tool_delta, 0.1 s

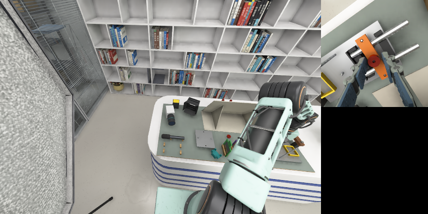R 652 702 363, 1 100 0, -92 1 39, 36. Base. Camera 786, 0 72 70, 100 0 0

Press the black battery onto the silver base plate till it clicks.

R501499499500500500500 B500500500
